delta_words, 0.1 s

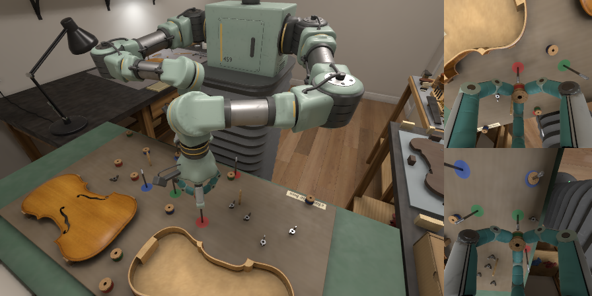R -93 442 574, 0 100 0, 79 0 61, 20, tips 0 -18 131, 15 9 131, -16 9 131. L -58 441 360, 0 100 0, -93 0 36, 20, tips 0 20 131, 14 -8 131, -16 -8 132. Base. Camera 1392, 0 62 78, 100 0 0

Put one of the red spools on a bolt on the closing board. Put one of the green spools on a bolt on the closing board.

R left 1 down 16 close 15t500508496i491496494m510494493 L right 1 down 16 near 1 close 15t500494497i492503495m508505495 B500500500
